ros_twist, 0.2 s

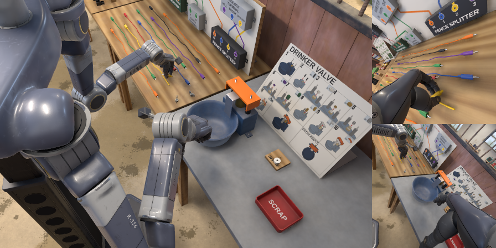R 362 -62 233, 0 0 -100, 71 70 0, 96, tips 15 -12 123, 24 105 124, 6 106 125, -10 40 66, -22 39 60. L 393 482 28, -3 1 -100, -55 -83 1, 8, tips 16 -35 125, 24 -58 126, 7 -58 125, -10 -42 56, -22 -42 51. Base. Camera 225 -578 978, 15 61 -78, 97 -24 -1

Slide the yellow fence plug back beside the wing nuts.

right_twist: {linear: {x: 0.000, y: 0.000, z: 0.000}, angular: {x: 0.00, y: 0.00, z: 0.00}}
right_gripper: {position: 0.096}
right_thumb: {thumb_x: 0.000, thumb_y: 0.000, thumb_z: 0.000}
right_index: {index_x: 0.000, index_y: 0.000, index_z: 0.000}
right_middle: {middle_x: 0.000, middle_y: 0.000, middle_z: 0.000}
right_ring: {ring_x: 0.000, ring_y: 0.000, ring_z: 0.000}
right_little: {little_x: 0.000, little_y: 0.000, little_z: 0.000}
left_twist: {linear: {x: 0.005, y: -0.046, z: 0.000}, angular: {x: 0.00, y: 0.01, z: 1.15}}
left_gripper: {position: 0.000}
left_thumb: {thumb_x: 0.000, thumb_y: 0.000, thumb_z: 0.000}
left_index: {index_x: 0.000, index_y: 0.000, index_z: 0.000}
left_middle: {middle_x: 0.000, middle_y: 0.000, middle_z: 0.000}
left_ring: {ring_x: 0.000, ring_y: 0.000, ring_z: 0.000}
left_little: {little_x: 0.000, little_y: 0.000, little_z: 0.000}
cmd_vel: {linear: {x: 0.000, y: 0.000}, angular: {z: 0.00}}
